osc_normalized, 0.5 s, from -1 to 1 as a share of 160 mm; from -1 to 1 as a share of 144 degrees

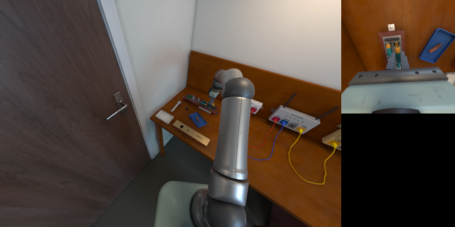R 692 -89 853, 0 0 -100, -84 54 0, 12. Camera 11 158 1459, 66 7 -75, 10 -99 0

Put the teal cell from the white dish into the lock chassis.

[0.005, -0.020, -0.117, 0.000, 0.000, 0.000, 0.99]
